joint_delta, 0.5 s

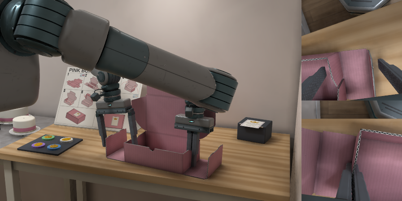R joints 64 31 -82 79 72 -85 34, 639 -210 16, -9 -2 -100, -24 97 0, 3. L joints 88 23 -119 107 77 -53 102, 532 46 55, 4 -16 -99, -23 96 -16, 124. Torso joints 769. Base. Camera -368 -933 529, 72 66 -23, 67 -74 0

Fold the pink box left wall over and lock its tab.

R496496498490500504495501 L472422484416524465494500 T495 B500500500
